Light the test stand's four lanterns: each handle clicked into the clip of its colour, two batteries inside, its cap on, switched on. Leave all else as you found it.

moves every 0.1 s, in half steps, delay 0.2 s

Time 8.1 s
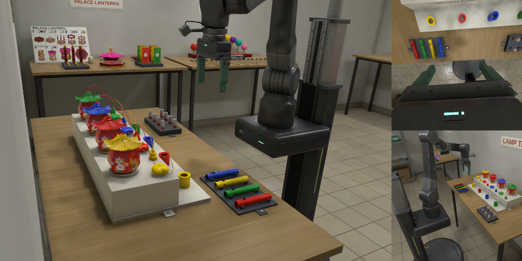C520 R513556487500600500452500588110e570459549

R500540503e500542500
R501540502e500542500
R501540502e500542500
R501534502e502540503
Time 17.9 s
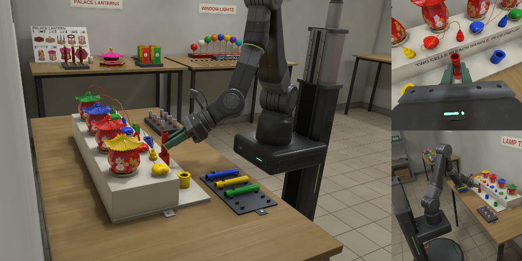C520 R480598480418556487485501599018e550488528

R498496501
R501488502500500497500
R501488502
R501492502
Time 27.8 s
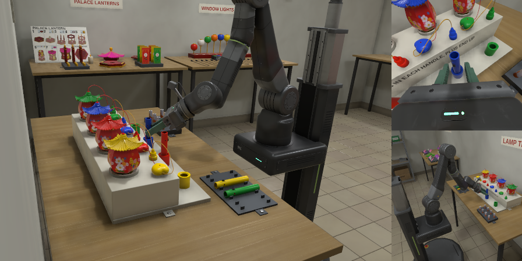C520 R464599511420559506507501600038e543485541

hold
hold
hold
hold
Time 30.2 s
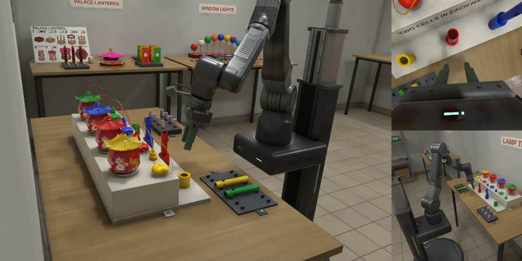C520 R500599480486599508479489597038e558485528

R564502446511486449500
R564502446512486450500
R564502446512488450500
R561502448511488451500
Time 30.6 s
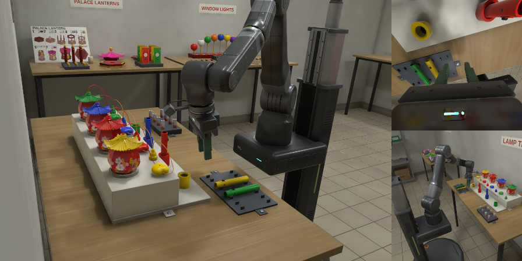C520 R514599467521596516465492593038e553493516

R555502453510490457500
R543506464509492465500
R527514479506494478500
R512518493501498489500
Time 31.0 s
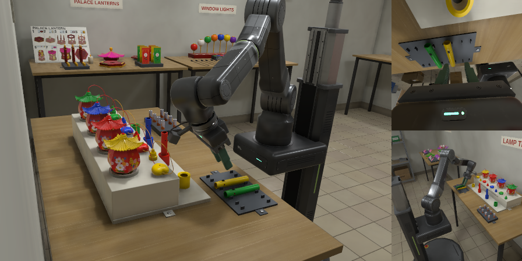C520 R526600456548584526456498590038e548505504

R506516501
R501510502
hold
R500500503500500500500
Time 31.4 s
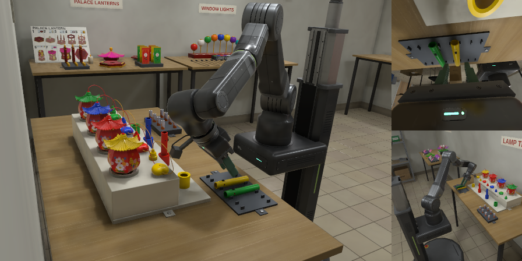C520 R528604454552581527455500589038e547508501

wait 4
R500496503
hold
hold
hold
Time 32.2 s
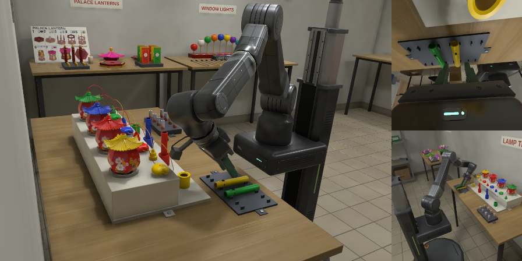C520 R527604454552581527455500589038e547508501

R500516503
R501532504
R501540502
R501534502500500500462
R501522502
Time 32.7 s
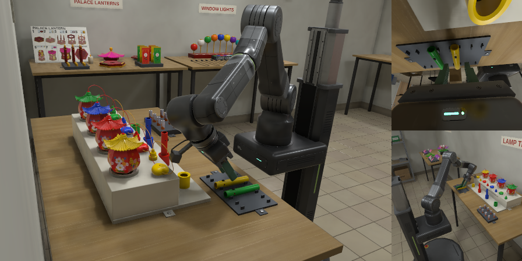C520 R527608455552581527455500589038e546510499

R501508504
hold
hold
hold
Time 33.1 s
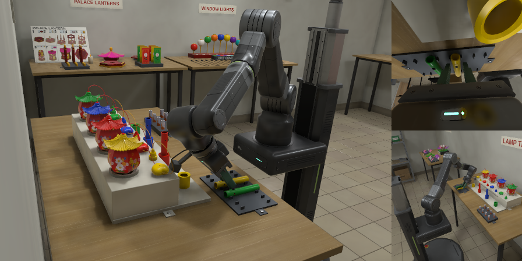C520 R527613455552581527455499589019e545512498

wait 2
R501490502
R500478500
R496466501496500505500
R491460502493500513500
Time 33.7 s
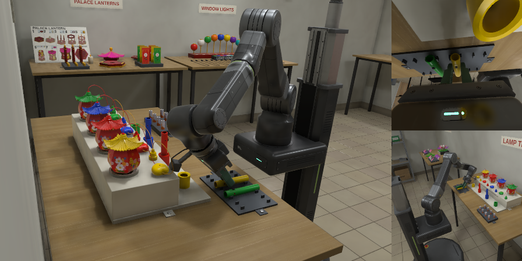C520 R527611454552581527455499589018e546511499

R484464499488502524500
R474472495484502535500
R468478494480502543500
R466478496478502547500
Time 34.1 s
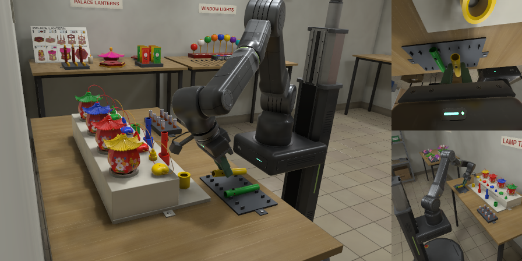C520 R524604454538590520456499590018e551502505

R465478494478502547500
R465478494478504547500
R464476495478504547500
R465474494478502547500
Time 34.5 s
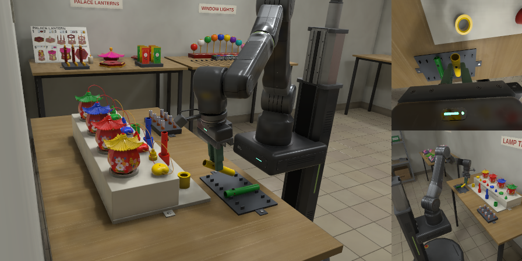C520 R516599452504600504458498591018e559492514

R465474494480502546500
R465472497480504546500
R465470497478504547500
R466468496478502547500
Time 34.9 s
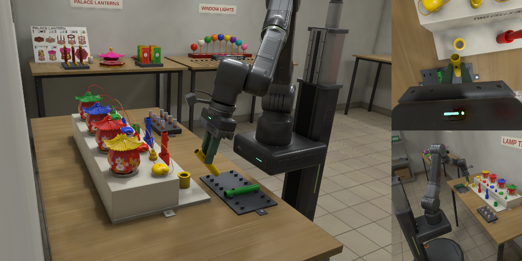C520 R509595451474596492461497592018e565488520

R465470494478502547500
R466470496478502547500
R469472496480502543500
R475478497481502537500
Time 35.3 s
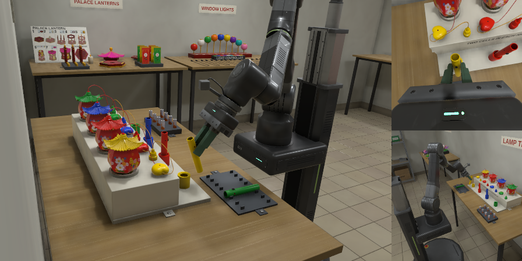C520 R501588449439576478464498593018e567484525

R483492498485502527500
R490504500492500516500
R494508499
R498508501
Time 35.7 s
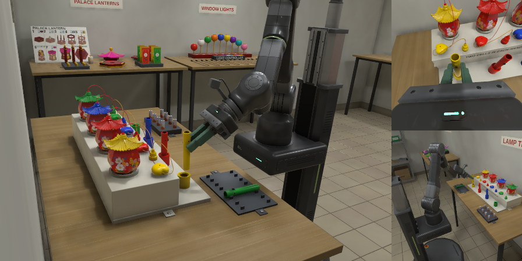C520 R497586449425561472465500594018e565485524

hold
hold
hold
R501504502
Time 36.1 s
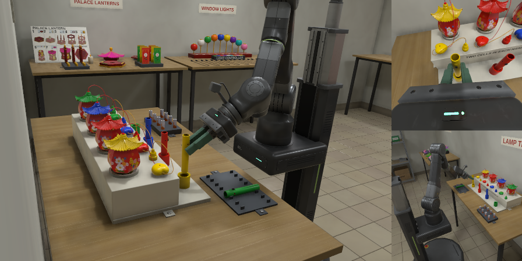C520 R497587449424559472465500594018e564486522

R500512500
R498518501497500500500
R500520503
R501524504500500500500
R500530503
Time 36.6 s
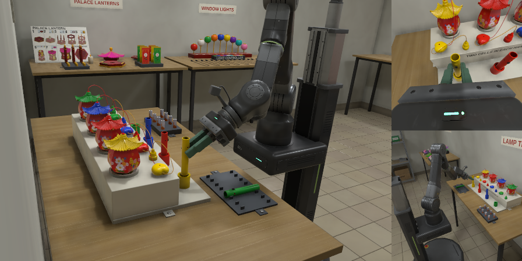C520 R496590448425559471465501594018e562488520

R501528502
R501522502
R501520502
R500518503
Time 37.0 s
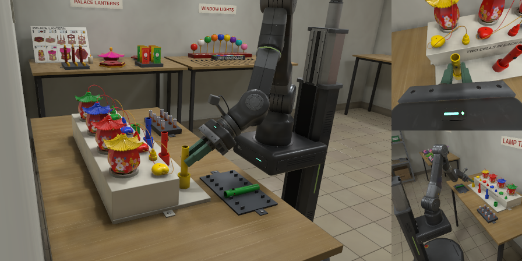C520 R496597449424559472465500594018e560491517

R500522503
R500526503
R502526503
hold
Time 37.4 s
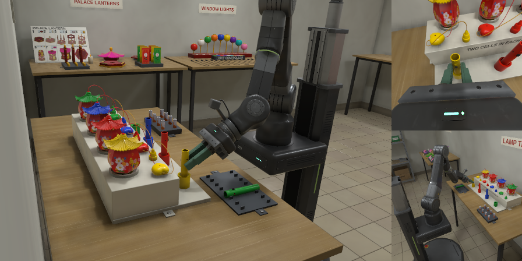C520 R496598448423557471465501594018e559491516

hold
R501520504504500492520
R501514504
R501510504
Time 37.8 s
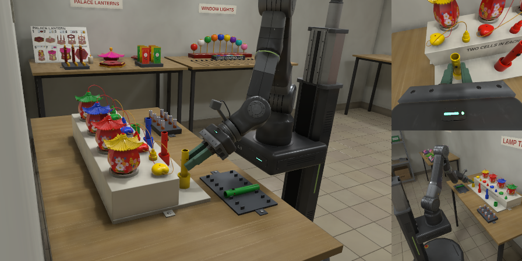C520 R496598448423556471465501594018e559492515

R502506503
R501498502
R501490502
R500492503
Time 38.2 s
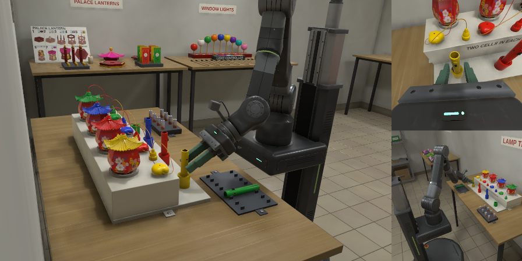C520 R496599448424559472465500594038e559491516

hold
hold
R501498502
R502496503
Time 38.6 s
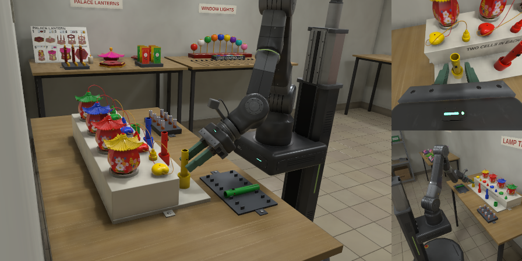C520 R496598449425559472465500594038e560491516

R509492505
R519486508
R529484508504500489500
R536488508511498479500
R535496503515498471500
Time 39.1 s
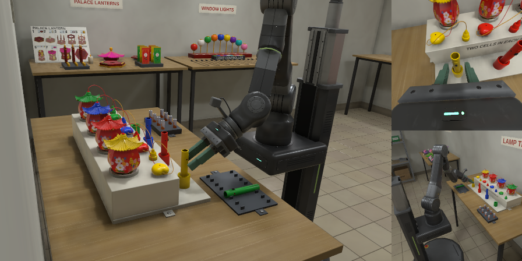C520 R499596449425560472465500594038e563489519

R532504498516498465500
R532508496517498459500
R534510494520498457500
R535512496521498456500
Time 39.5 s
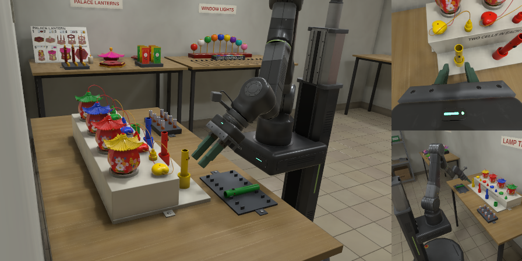C520 R506596449442578478463499593038e568486521

R539512495522498453500
R542510496522496450500
R542508496524496449500
R540506497524498449500
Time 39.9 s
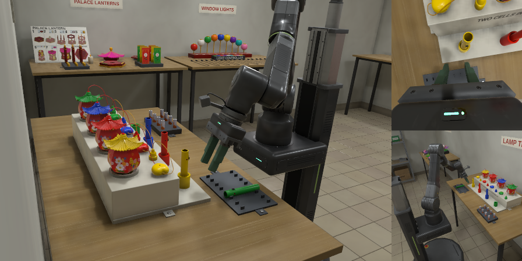C520 R514598447472596490461498592038e567489517

R542504496524498449500
R540502497524496449500
R539500498524496449500
R537500499524498449500
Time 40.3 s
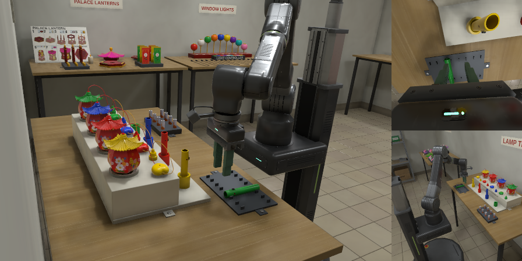C520 R523599445510599507458498591038e560497508

R536500498522498453500
R530504497520498460500
R520512500514498472500
R511518501508500484500
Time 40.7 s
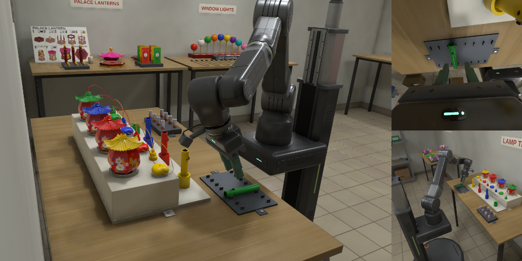C520 R531599443543587522455500589038e552508499

R505516504
R502512503
hold
hold
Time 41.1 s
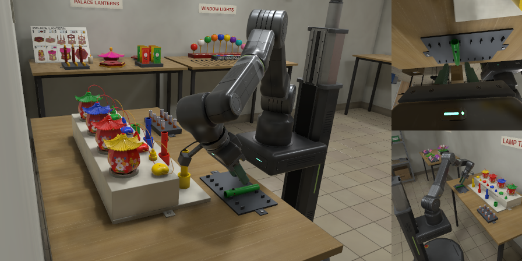C520 R533603443552581527455500589038e550512496

hold
R500516503
R500532503
R500540503
